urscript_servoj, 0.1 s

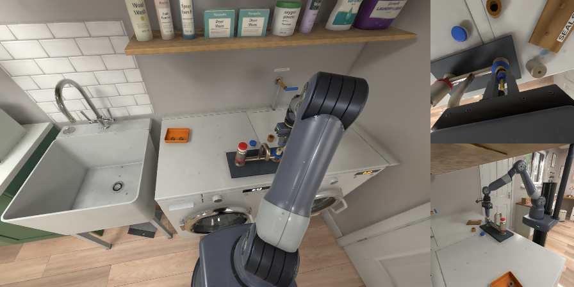R joints 33 42 76 0 61 -30, 484 -275 132, 0 0 -100, -5 -100 0, 19. Torso joints 548. Camera 18 140 722, 66 -11 -75, -17 -99 0
servoj([0.5761, 0.7399, 1.3300, -0.0001, 1.0663, -0.5300])
rq_move(212)
set_torso([0.548])

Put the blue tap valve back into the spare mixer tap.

servoj([0.5732, 0.7195, 1.3781, 0.0004, 1.0436, -0.5276])
rq_move(234)
